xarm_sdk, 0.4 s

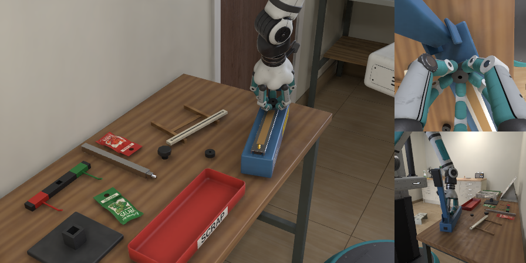R 411 223 93, 17 -26 -95, -69 66 -30, 24, tips 0 -20 145, 18 -7 146, 14 14 145, -11 17 146, -19 -6 145. Base. Camera -346 1079 731, 66 -52 -54, -63 -78 -3
arm.set_servo_cartesian([411.5, 223.2, 92.8, -162.4, -3.6, -135.1])
arm.set_gripper_position(129)
arm.move_thumb(0.0, -20.1, 145.0)
arm.move_index(17.7, -6.6, 145.6)
arm.move_middle(13.8, 14.4, 145.3)
arm.move_ring(-11.0, 16.7, 145.8)
arm.move_little(-19.1, -6.0, 145.2)
base.move(0.0, 0.0, 0.0)

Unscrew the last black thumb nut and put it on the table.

arm.set_servo_cartesian([411.5, 223.2, 94.1, -166.1, 3.4, -159.5])
arm.set_gripper_position(158)
arm.move_thumb(0.0, -23.5, 145.1)
arm.move_index(21.0, -8.1, 145.8)
arm.move_middle(15.5, 16.3, 145.5)
arm.move_ring(-12.0, 19.3, 145.6)
arm.move_little(-22.6, -6.2, 145.3)
